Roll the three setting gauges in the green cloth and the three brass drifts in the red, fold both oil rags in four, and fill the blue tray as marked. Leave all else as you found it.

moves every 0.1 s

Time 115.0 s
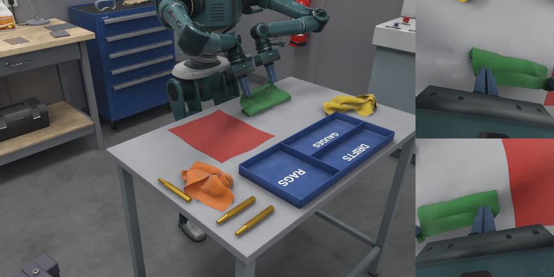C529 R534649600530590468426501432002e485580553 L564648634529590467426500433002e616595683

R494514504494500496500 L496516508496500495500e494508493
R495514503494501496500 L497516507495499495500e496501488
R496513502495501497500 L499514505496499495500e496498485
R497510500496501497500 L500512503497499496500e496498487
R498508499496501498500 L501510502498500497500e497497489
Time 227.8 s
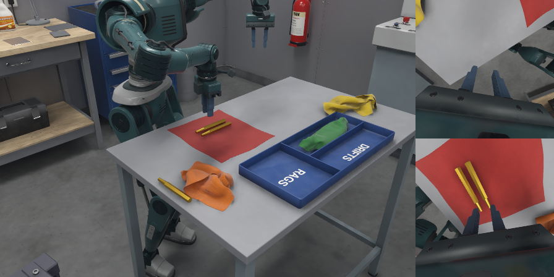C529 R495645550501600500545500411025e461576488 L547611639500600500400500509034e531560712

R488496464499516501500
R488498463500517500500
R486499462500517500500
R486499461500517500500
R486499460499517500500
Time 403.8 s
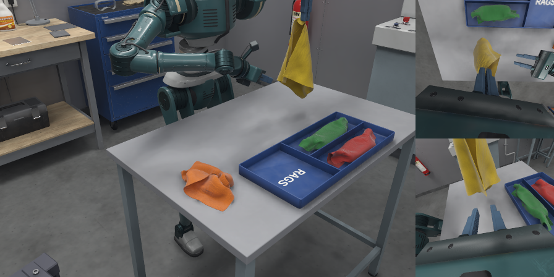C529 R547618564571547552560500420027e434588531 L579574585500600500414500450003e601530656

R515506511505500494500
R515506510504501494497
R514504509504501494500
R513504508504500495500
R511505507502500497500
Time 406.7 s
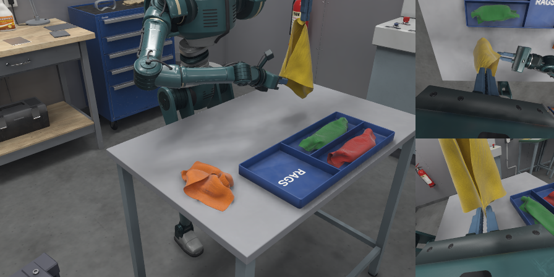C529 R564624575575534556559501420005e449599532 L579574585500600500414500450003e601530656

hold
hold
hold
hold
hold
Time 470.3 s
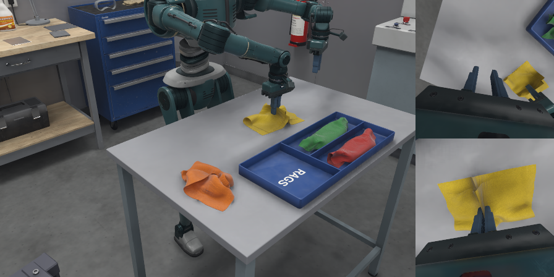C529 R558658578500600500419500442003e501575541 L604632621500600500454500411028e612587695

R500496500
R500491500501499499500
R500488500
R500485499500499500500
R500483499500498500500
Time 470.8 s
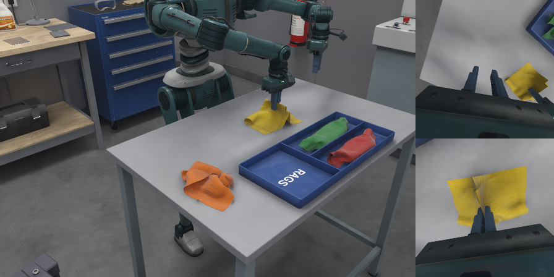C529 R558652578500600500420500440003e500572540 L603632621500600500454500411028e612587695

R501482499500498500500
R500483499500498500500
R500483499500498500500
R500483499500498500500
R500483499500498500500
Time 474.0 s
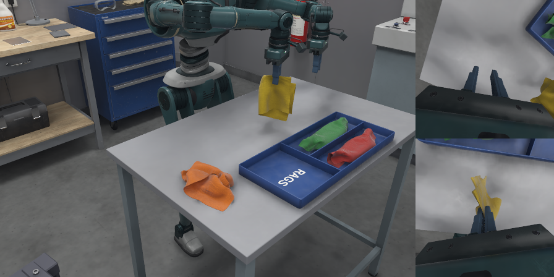C529 R555622567500600501454501411003e489557535 L604631621500600499453499412028e612587695

R500492499500495500500 L500497498497506502500
R500489499500494500500 L500496496495508502500
R500486498500492500500 L500494495494510502500
R500485498500491500500 L499493495493511503500
R500485498500490500500 L498493495493512503500
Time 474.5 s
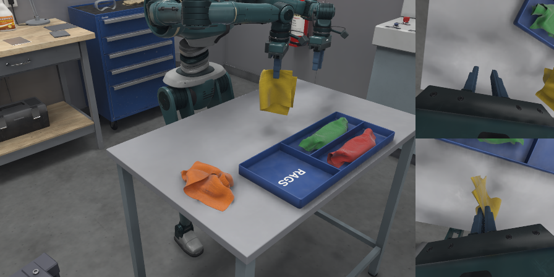C529 R555616566500600501466501406003e488555535 L603629619495599489439489421028e612586698

R501485499500490500500e498491501 L498493494492512503500
R500485499500491500500e499489502 L498493494493512503500
R500486499499491500500e498492501 L498493494493512503500
R500486498499490500500e497494500 L497493494492512503500
R500486498500490500500 L497494494492512504500
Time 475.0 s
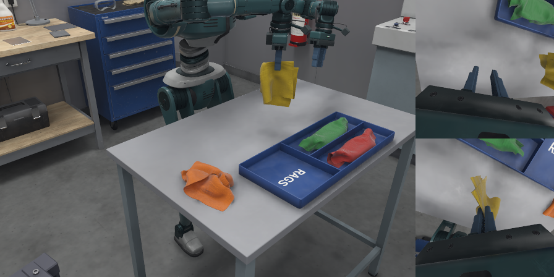C529 R555609566500600500483500401003e488551535 L602625616486597478425475439028e611585701

R500485498500491500500 L497493494493512504500
R501486498500491500500 L497493494493512503500
R501487498500490500500 L496494494493512503500
R500488499500490500500 L496494494492512503500
R500488499500490500500 L496494494492512503500
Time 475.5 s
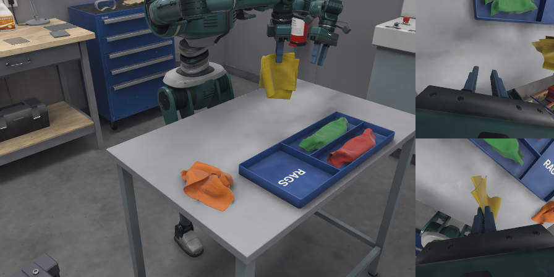C529 R555602565500600500500500400003e487549536 L600622613475592470415464461028e610585702

R500488499500491500500 L496495494493512503500
R501488499500491500500 L496495494493512503500
R501489499500491499500 L495495494493512503500
R500489499500491500500 L495495494492512503500
R500490498500491500500 L495495493491511502500
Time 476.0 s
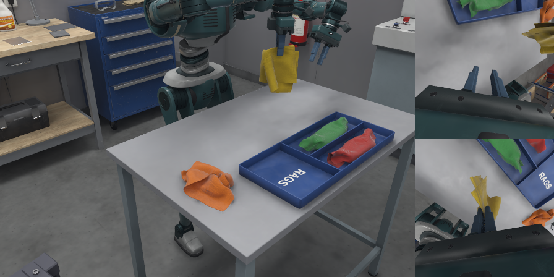C529 R555595564500600500517500401003e487547536 L598619609463586464412456485028e610587702

R501490499500492500500 L496495492489509501500
R501490499500493500500 L496495492488507500500
R500490499500494500500 L495495493488507500500
R500491499500494500500 L495495492487507499500
R500491498500494500500 L495495492487507499500
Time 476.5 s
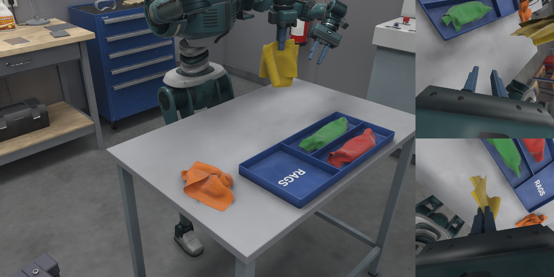C529 R556591564500600500528500404003e487545537 L595617605458577452411455507028e609588704

R501491498500493500500 L495495492487507500500
R501490499500493500500 L495495492487507500500e498501504
R501491500500494500500 L494496491487507500500
R500491499500494500500 L493495491488507499500
R500492499500494500500 L493495491488507499500
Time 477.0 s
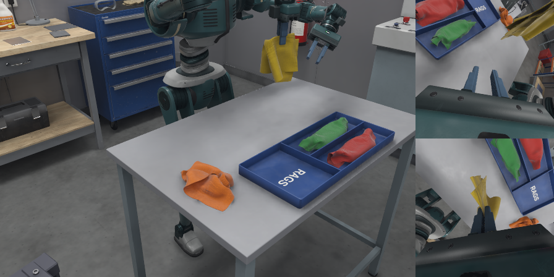C529 R556586563500600500539500408003e487543537 L592614601452565442413460528028e608590706

R500492498500494500500 L493495491487507500500
R501492499500494500500 L493495491487507500500
R501491499500493500500 L492496491487506500500
R500492499499493500500 L492496490487506500500
R500493499500494499500 L491496490488507500500
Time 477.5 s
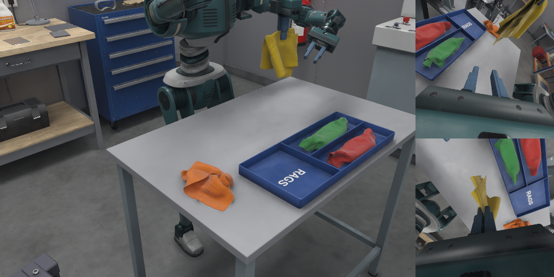C529 R556582563500600500550500413003e488542538 L589612596444551435417470547028e607595705

R501493499500494499500 L491495491488507499500
R501493499500494500500 L491495491487507499500
R501493500500493500500 L491496491487507499500
R500494500500493500500 L491496490487507500500
R500494499500494500500 L490497490488507500500
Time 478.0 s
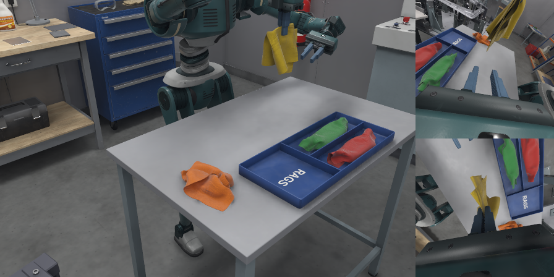C529 R556578562500600500559500419003e488541539 L584610591436536432424484563028e605601701

R501494499500495500500 L491497491488507500500
R501495499500495500500 L491497492489506500497
R500496499500495500500 L492498493490505500497
R500496499500495500500 L493497494491504499500
R500497500500496500500 L495498495493504499500
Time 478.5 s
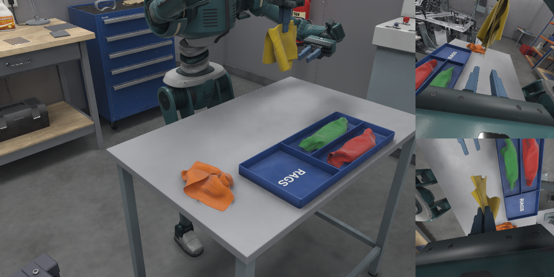C529 R557576562500600500566500425003e488540539 L580608587430525433430497572025e603608696

R500498500 L495499496495503500500
R500499500500499500500 L497500497497502500500
R500499500500499500500 L498500498498501500500
hold
hold
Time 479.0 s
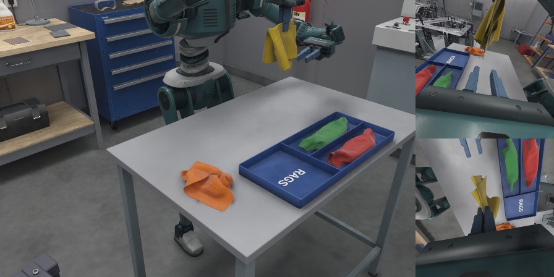C529 R557575562500600500568500426003e489540539 L579608586428522434432500574025e602610693

hold
hold
hold
hold
hold
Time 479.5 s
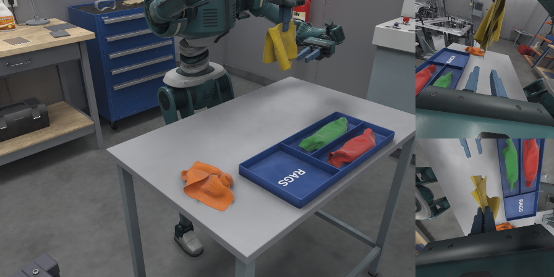C529 R557575562500600500567500426003e489540539 L579608586428522434432500574025e602610693

hold
hold
hold
L499500499500500501500
L496501496499500502500
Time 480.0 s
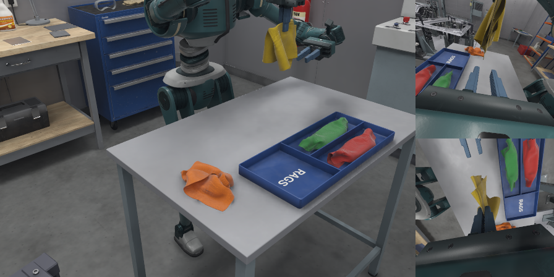C529 R557575562500600500567500426003e489540539 L578608585428521434432500574025e602610693

L493502493497500503500
L490502490496500504500
L488502488495500505500
L486502487495500506500
L487501488496500505500
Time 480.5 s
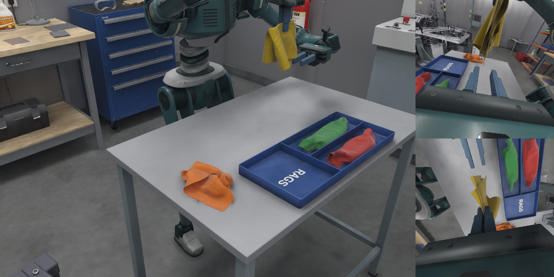C529 R557575562500600500567500426003e489540539 L573609579427510433432500574025e598616689

L489500489497500504500
L490500490
L490500491500500501497
L490500491500500500497
L490500491
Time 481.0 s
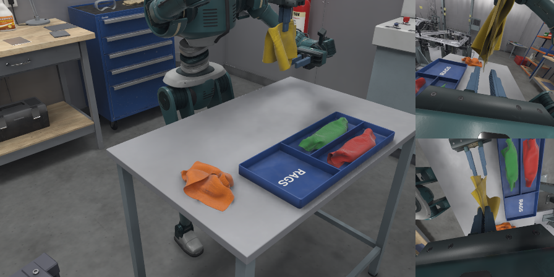C529 R557575562500600500567500426003e489540539 L567609574426507433432500574022e596619684

L491500492
L492500493
L494500494
L495501495
L496501497
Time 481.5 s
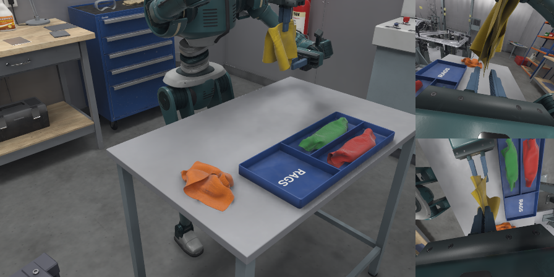C529 R557575562500600500567500426003e489540539 L564609571426507433432500574022e596620681

L497500498
L498499499
L499500499
hold
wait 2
L500499499
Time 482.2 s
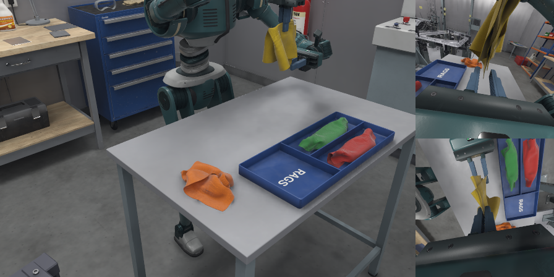C529 R557575562500600500567500426003e489540539 L563609570427507433432500574022e595620680

L499499498500501499492
hold
L499500499500500500492
L500501500500500500494
L500500500500500500496
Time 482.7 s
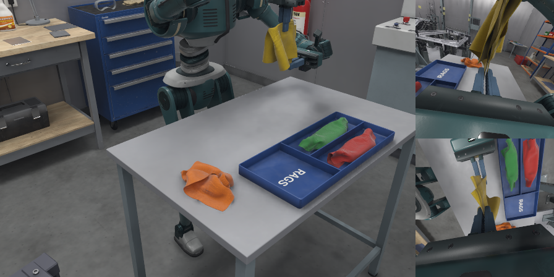C529 R557575562500600500567500426003e489540539 L563609570426507433433500574003e596620679

L500500500500500500497
hold
hold
L500500500500500500497
hold
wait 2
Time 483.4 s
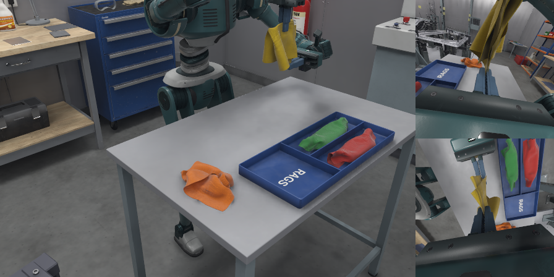C529 R557575562500600500567500426003e489540539 L563609570426507433433500574002e596620679

L501499501501500499500
L503497503
L506495506502500497500
L509493509504500496500
L511490510505500495500
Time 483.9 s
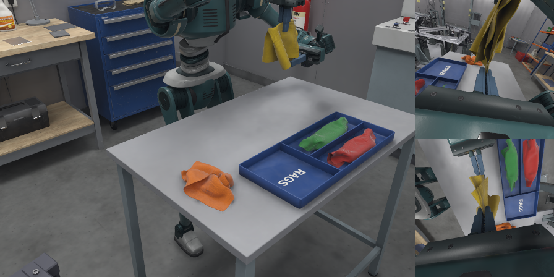C529 R557575562500600500567500426003e489540539 L566607573427514433433500574002e598617681

L512489511505500495500
L512488511505500494500
L511487511505500494500
L509486509505500494500
L508487508505500494500
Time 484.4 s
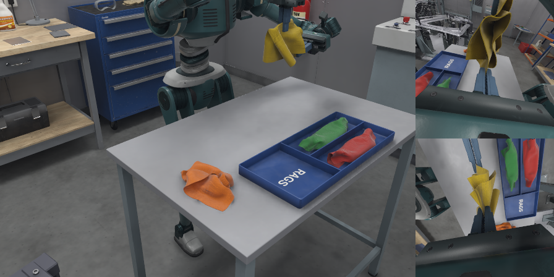C529 R557575562500600500567500426003e489540539 L571600578429527435433500574002e604608685

L507486507505500494500
L506485506506500494500
L506484505506500494500
L506484505506500493500
L505484505506500493500
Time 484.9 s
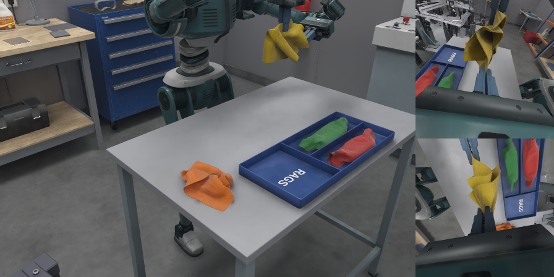C529 R557575562500600500567500426003e489540539 L575592581433542439432500574002e609598684

L504483505506500493500
L504482505506500493500
L504482504506500493500
L503482503506500493500
L502483503505500494500
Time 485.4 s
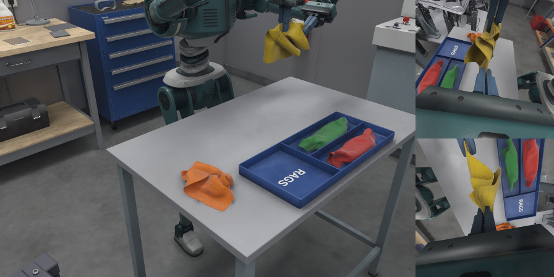C529 R557575562500600500567500426003e489540539 L577583583439557444432500574002e613589680

L501486502504500495500
L501489501504500496500
L501493500
L501496500501500499500
L500498501
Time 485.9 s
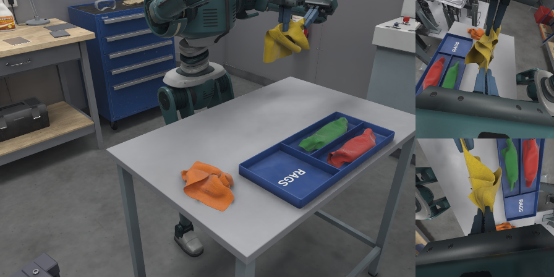C529 R557575562500600500568500426003e489540539 L577579584442562447432500574002e614584677

hold
hold
hold
hold
hold
